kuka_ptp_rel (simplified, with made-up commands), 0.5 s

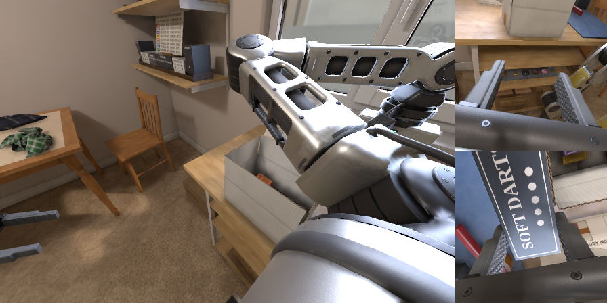R joints 106 14 72 133 69 90 120, 86 -477 261, 0 -1 -100, 100 1 0, 54. L joints 47 33 -35 70 123 -98 -81, 456 126 199, -34 -90 -26, -93 36 0, 60. Torso joints 385. Base. Head -42 38. Camera 104 -58 511, 59 -53 -62, -67 -74 0

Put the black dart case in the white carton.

R: PTP_REL {A1 -8.67, A2 -23.09, A3 3.95, A4 3.74, A5 5.16, A6 5.37, A7 20.25}
R: GRIP(44.3)
